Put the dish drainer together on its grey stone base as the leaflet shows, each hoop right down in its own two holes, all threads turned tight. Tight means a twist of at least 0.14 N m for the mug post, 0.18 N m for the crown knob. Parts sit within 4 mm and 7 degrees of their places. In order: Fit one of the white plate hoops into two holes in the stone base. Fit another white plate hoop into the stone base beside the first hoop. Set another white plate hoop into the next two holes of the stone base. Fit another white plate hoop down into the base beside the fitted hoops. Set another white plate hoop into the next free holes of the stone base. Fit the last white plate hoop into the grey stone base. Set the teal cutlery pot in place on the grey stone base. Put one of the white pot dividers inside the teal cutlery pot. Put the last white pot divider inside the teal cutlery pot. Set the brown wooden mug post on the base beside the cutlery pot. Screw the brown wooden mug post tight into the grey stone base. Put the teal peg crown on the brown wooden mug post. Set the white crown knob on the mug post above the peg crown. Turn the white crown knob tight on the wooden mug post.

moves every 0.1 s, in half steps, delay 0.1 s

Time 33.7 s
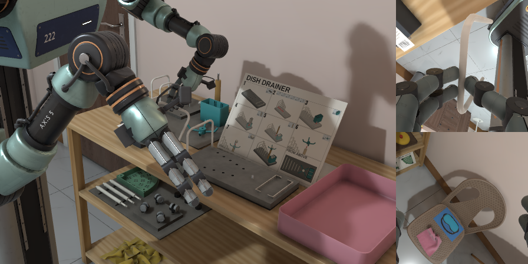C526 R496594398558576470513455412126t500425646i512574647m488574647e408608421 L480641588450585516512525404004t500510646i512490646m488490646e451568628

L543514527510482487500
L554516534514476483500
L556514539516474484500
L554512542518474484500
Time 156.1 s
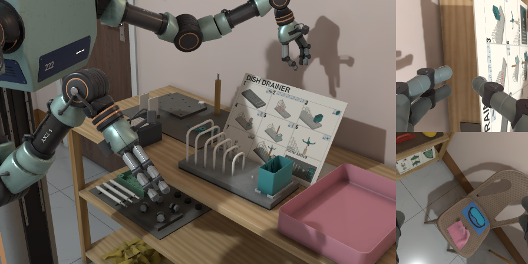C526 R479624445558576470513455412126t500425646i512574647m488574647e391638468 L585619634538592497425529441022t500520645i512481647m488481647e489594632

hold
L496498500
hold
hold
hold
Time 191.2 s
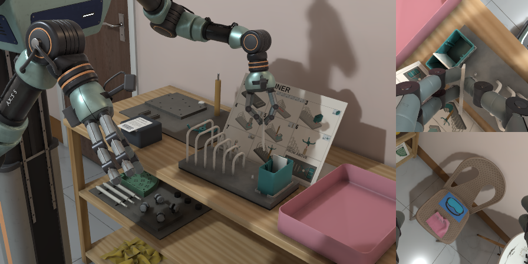C526 R472595410552576460497455411126t500425646i512574647m488574647e390608449 L549645573513596474401513498000t500509645i512493646m488493646e474583631

L514480469498460504500
L511484471498462504500
L513486473498462504500
L515492478498462502500
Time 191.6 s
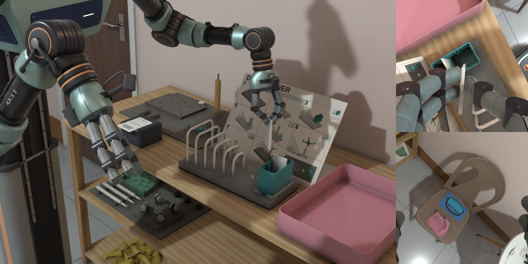C526 R472594411552576460497455411126t500425646i512574647m488574647e389608449 L553642567517596476405509470000t500509645i512493646m488493646e476589624

L514500480498460502500
L512506481498462502500
L510516483498462502500
L510524485498460502500
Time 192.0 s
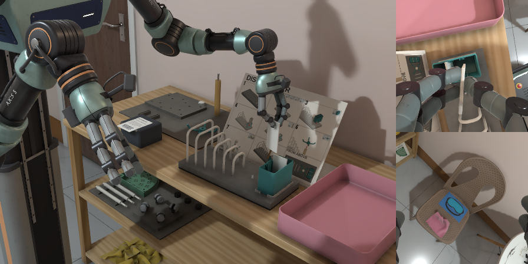C526 R472595410552576460497455411126t500425646i512574647m488574647e389608449 L557642562521596480417507444000t500509645i512493646m488493646e476594617

L508530487498462502500
L507532491498468502500t500489495i500508497m500510495
L503520494500480500500
hold
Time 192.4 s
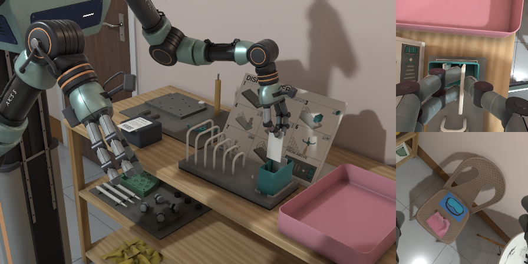C526 R472595410552576460497455411126t500425646i512574647m488574647e389608449 L559649560524596484434504425000t500509645i512492646m488493646e475599608

hold
L498498502
L498500502
L497510506498502498500
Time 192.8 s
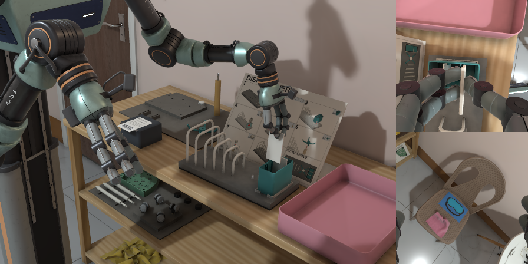C526 R472594411552576460497455411126t500425646i512574647m488574647e389608449 L559650560525596485435505424000t500509645i512492646m488493646e475600607

L497520510498504496500
L497518510498504496500
L497514506
L498508504500502498500
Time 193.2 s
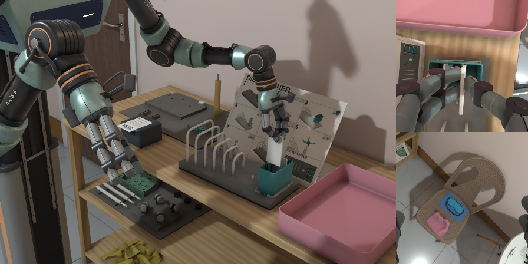C526 R472595410552576460497455411126t500425646i512574647m488574647e389608449 L559653561527595483434506425000t500509645i512492646m488493646e473600609

hold
hold
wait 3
L498496498
hold
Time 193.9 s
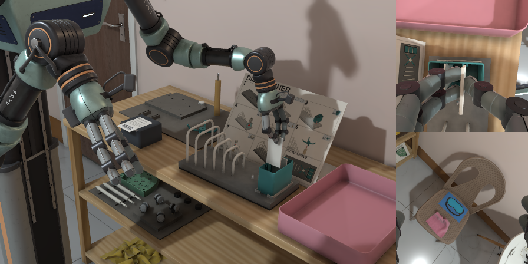C526 R472595410552576460497455411126t500425646i512574647m488574647e389608449 L559654562527595483433506426000t500509645i512492646m488493646e473600609

hold
hold
L498502502
L498504502
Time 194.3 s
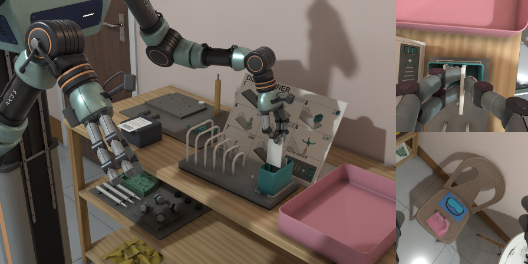C526 R472595410552576460497455411126t500425646i512574647m488574647e389608449 L559654561527595483433506426000t500509645i512492646m488493646e473600609

L496506500
L496506500
L498508500
L498508500
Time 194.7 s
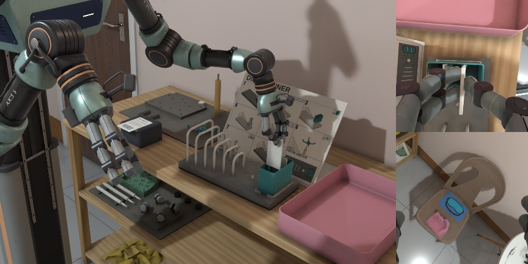C526 R472595411552576460497455411126t500425646i512574647m488574647e389608449 L559656561527595483433506426000t500509645i512492646m488493646e473600608

L498504500
hold
hold
L498516502i500510496m500509496
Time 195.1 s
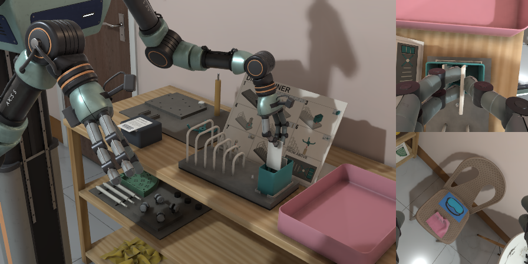C526 R472595410552576460497455411126t500425646i512574647m488574647e389608449 L559657561527595484433506426000t500509645i512492646m488493646e472601607

L498534502
L496542500
L498540500
L498542500
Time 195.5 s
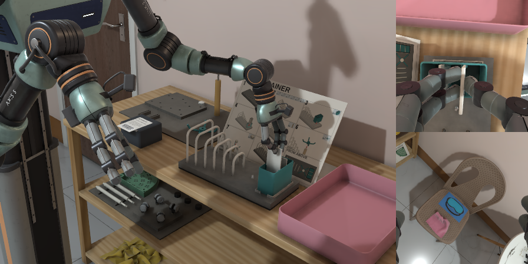C526 R472595411552576460497455411126t500425646i512574647m488574647e389608449 L559664561527595483433506426000t500509645i512493646m488493646e471602605

L498540500
L498536500
L498530502
L498520502
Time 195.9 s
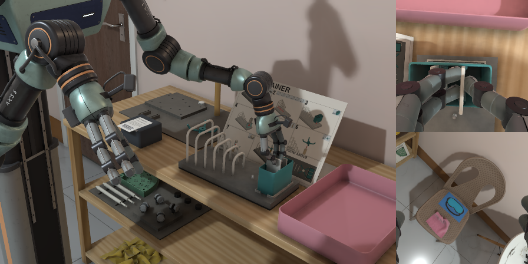C526 R472595410552576460497455411126t500425646i512574647m488574647e389608449 L559673561527595483433506426000t500509645i512493646m488493646e471604602

L498510500
L498504500
hold
hold
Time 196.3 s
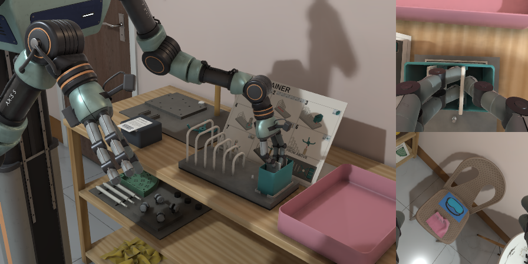C526 R472594410552576460497455411126t500425646i512574647m488574647e389608449 L559675561527595483433506426000t500509645i512493646m488493646e471604600

hold
Lt500494498i500505498m500505498
Lt500501500i500501500m500501500
Lt500502500i500498500m500498500
Lt500503500i500497500m500497500
Lt500503500i500496500m500496500
Lt500503500
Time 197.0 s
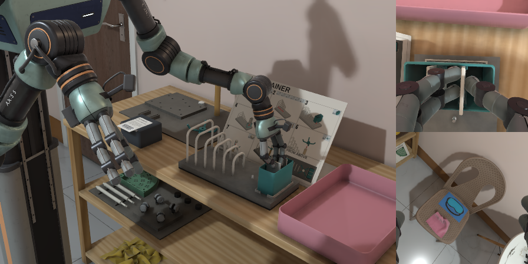C526 R472595410552576460497455411126t500425646i512574647m488574647e389608449 L559676561527595484433506426003t500511645i512491646m488491646e471604600

Lt500501500m500496500
hold
Lm500496500
hold
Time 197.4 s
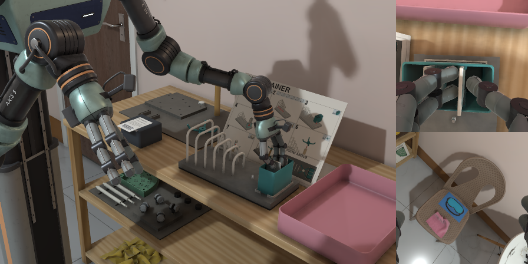C526 R472594410552576460497455411126t500425646i512574647m488574647e389608449 L559676561527595484433506426008t500513645i512488647m488489646e471604600

L494484503t500508500i500491500m500488501
L487460509502502500500t500514501i500485500m500480501
L483446512506510501500m500479500
L482450516512520499500t500508500m500491500
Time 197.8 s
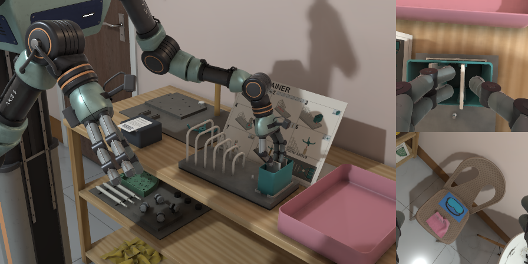C526 R472595410552576460497455411126t500425646i512574647m488574647e389608449 L558672562527595484433507426022t500520645i512482647m488479646e470604603

L484458520516530500500t500504500m500500501
L485470524518532502500m500504501
L487476527520532504500
L486480533520532504500
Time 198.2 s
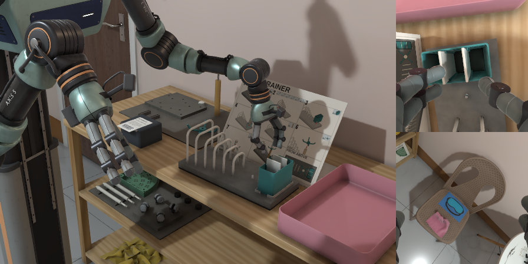C526 R472594411552576460497455411126t500425646i512574647m488574647e389608449 L555663566524596489420514441039t500528646i512473647m488471647e469601608

L484484538520532504500
L481486542521530506500
L481490544521530508500
L484492549521530508500
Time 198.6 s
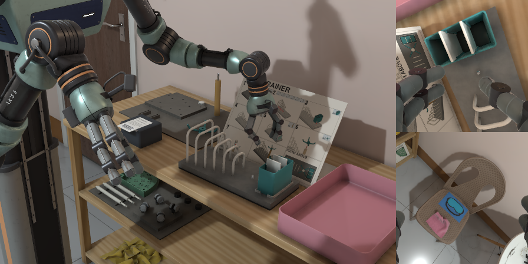C526 R472595410552576460497455411126t500425646i512574647m488574647e389608449 L551660574519598499408518464038t500528646i512473647m488472647e470599613

L484494551521530508500
L484494551519530510500
L482494552519530512500
L482494552519530512500
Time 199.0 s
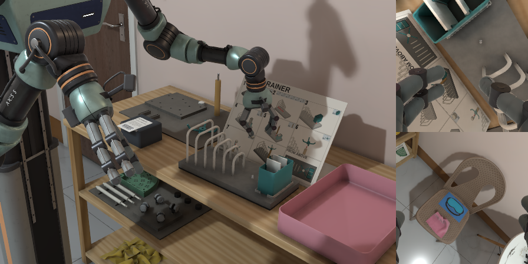C526 R472595410552576460497455411126t500425646i512574647m488574647e389608449 L548659585514599510402515488038t500528646i512473647m488472647e470596617

L482494554521530512500
L484494555519528514500
L484494553518528516500
L484494555518530516500
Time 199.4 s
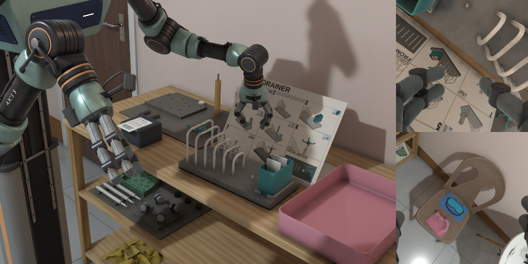C526 R472594411552576460497455411126t500425646i512574647m488574647e389608449 L545658597508597521401506512038t500528646i512473647m488472647e470593622

L484494553516530516500
L484492553514530516500
L486492551514530518500
L487490547514530518500
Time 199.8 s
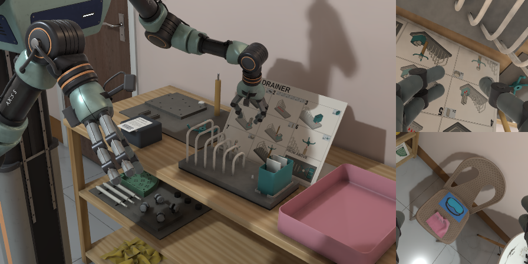C526 R472595411552576460497455411126t500425646i512574647m488574647e389608449 L542657609502595532406491534038t500528646i512473647m488472647e471590627

L487490545514530518500
L489488543512530519500
L489488539510530519500
L490488537510530519500
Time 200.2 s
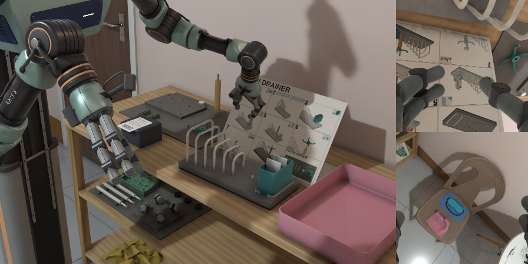C526 R472594411552576460497455411126t500425646i512574647m488574647e389608449 L540656619498591541418475552038t500528646i512473647m488472647e471587630

L490490535508532519500
L493488529508532519500
L493488523506530519500
L494488519504530519500
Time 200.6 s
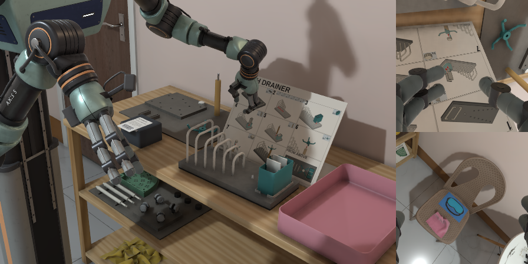C526 R472594411552576460497455411126t500425646i512574647m488574647e389608449 L538654626495588547437461567038t500528646i512473647m488472647e471584633

L494490513503522512500
hold
hold
L498498498500500500500
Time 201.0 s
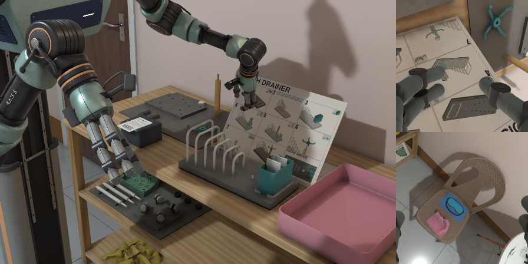C526 R472594411552576460497455411126t500425646i512574647m488574647e389608449 L538652629495587550452454575038t500528646i512473647m488472647e471582634

hold
hold
B497501499
B488505497
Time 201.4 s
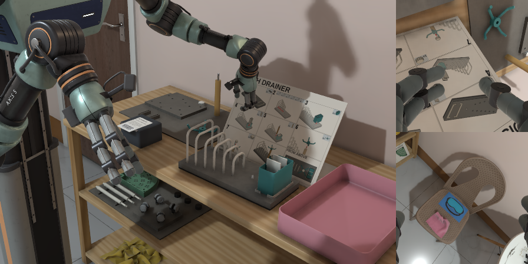C526 R472594411552576460497455411126t500425646i512574647m488574647e390608449 L538652629495587550452454575038t500528646i512473647m488472647e471582634

B476511494
B463517492
B454522490
B447525488
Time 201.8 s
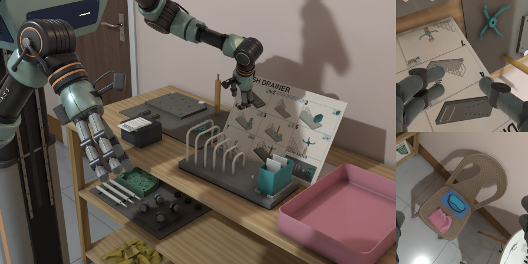C526 R465595416551576459496455411126t500425646i512574647m488574647e382608457 L534652634495586550453454575038t500528646i512473647m488472647e467582641

B445526487
B445525487
B448524488
B456520489
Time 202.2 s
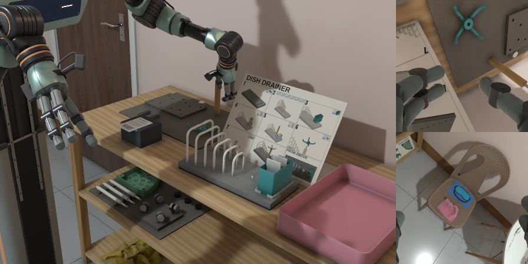C526 R444594437550575457492455411126t500425646i512574647m488574647e364608479 L522652652497587550456454577038t500528646i512473647m488473647e456582659

B465516491
B476511494
B489506498
L503498494
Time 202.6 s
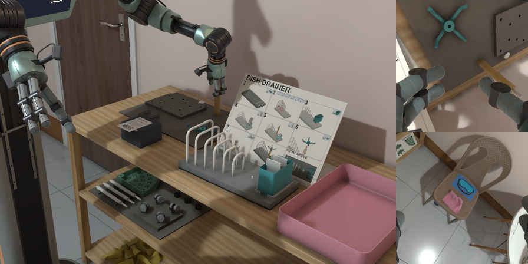C526 R431594450549575456490454412126t500425646i512574647m488574647e353608494 L514652663499587550458455579038t500528646i512473647m488473647e449582671

hold
hold
hold
hold
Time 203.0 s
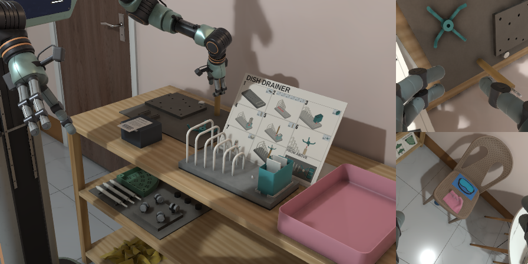C526 R432595449548576456490455411126t500425646i512574647m488574647e353608495 L515652662498587550458454578038t500528646i512473647m488473647e449582672

hold
hold
hold
hold
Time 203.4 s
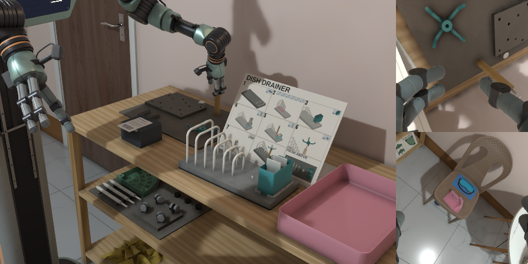C526 R431594450548575456490455411126t500425646i512574647m488574647e353608495 L514652663499587550458454578038t500528646i512473647m488473647e449582673

L497498512503512508500
L493498527504524517500
L492498533504530519500
L492498531504532521500
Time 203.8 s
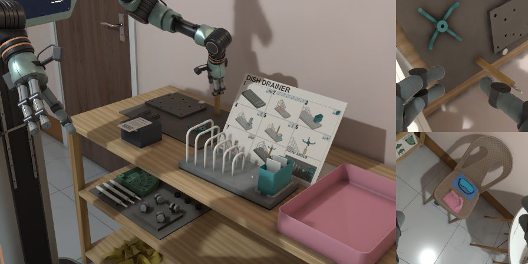C526 R432595450548576456490455411126t500425646i512574647m488574647e353608495 L515652665498586551468451581038t500528646i512473647m488473647e449581673

L494498532503532523500
L495498528504532521500
L495496526506532521500
L495494526506532521500
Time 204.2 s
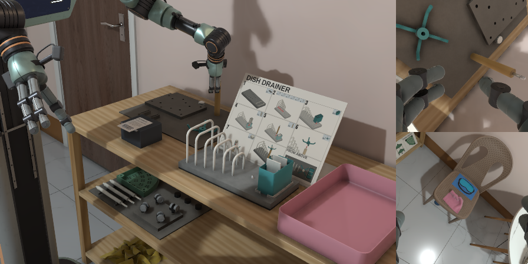C526 R432594450548576456490455411126t500425646i512574647m488574647e353608495 L514652672497584554496446584038t500528646i512473647m488473647e449578676

L495494526504532521500
L495496526503532523500
L497496524504532521500
L499496522504532521500
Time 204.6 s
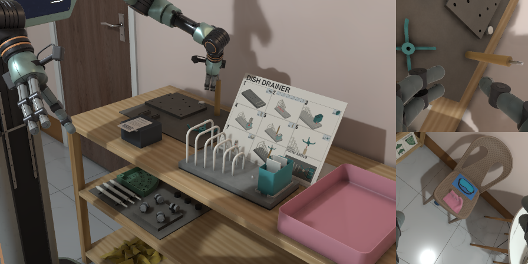C526 R432594450548576456490455411126t500425646i512574647m488574647e353608495 L513652678497582558524445580038t500528646i512473647m488473647e449575678

L499496522506532521500
L499496522506532521500
L499496522504530521500
L499496522506532521500
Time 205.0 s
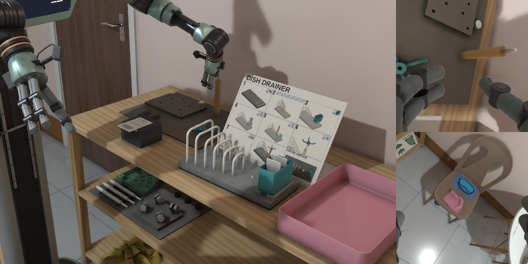C526 R432595450548576456490455411126t500425646i512574647m488574647e353608495 L514652683499579561551448569038t500528646i512473647m488473647e449574679

L499500522506532521500
L501500524505532523500
L503500525506530521500
L503502523506530521500
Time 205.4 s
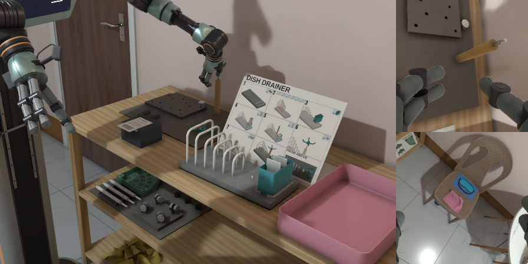C526 R432594450548576456490455411126t500425646i512574647m488574647e353608495 L515652688501577564573456552038t500528646i512473647m488473647e448573680

L503504525508532521500
L505506525508532521500
L505508525508530521500
L505508527508530521500
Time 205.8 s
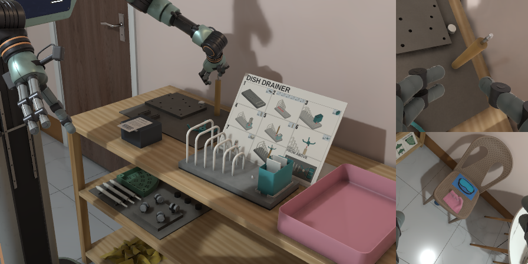C526 R432594450548576456490455411126t500425646i512574647m488574647e353608495 L516653693504574567589467531038t500528646i512473647m488473647e448574680

L505510527510530521500
L503512527509530523500
L501514526509530523500
L501516526511530523500
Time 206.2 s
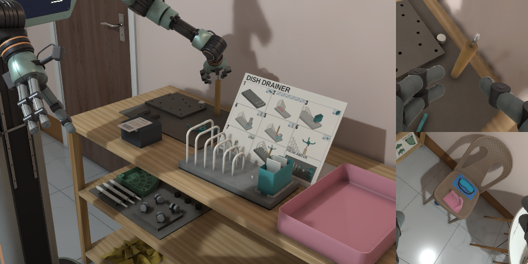C526 R432594450548576456490455411126t500425646i512574647m488574647e353608495 L518656699507571570598482509038t500528646i512473647m488473647e447577678

L499518524512526521500
L500516520510524519500
L499508512
L498500504502506502500
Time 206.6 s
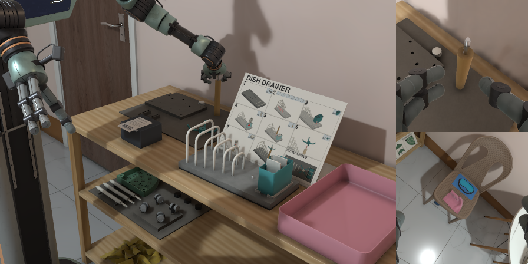C526 R432594450548576456490455411126t500425646i512574647m488574647e353608495 L519660705510567574599499488038t500528646i512473647m488473647e445581676

hold
L496498500500500500500
hold
L498500502
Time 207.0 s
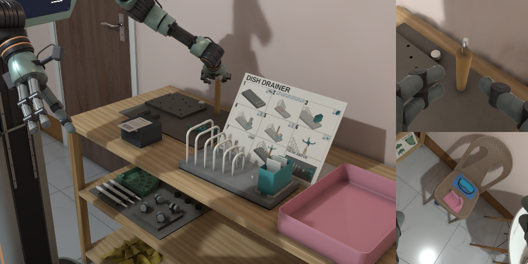C526 R432594450548576456490455411126t500425646i512574647m488574647e353608495 L519660705511566574599500485038t500528646i512473647m488473647e445581676

L503510512
L507520525
L507526531500498500500
L505524529
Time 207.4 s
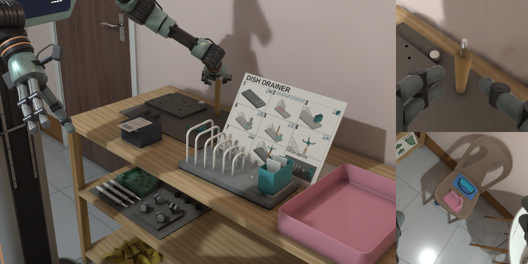C526 R432594450548576456490455411126t500425646i512574647m488574647e353608495 L520663708511566574599500486038t500528646i512473647m488473647e446583674

L501524526
L501522528
L501522528
L501520524
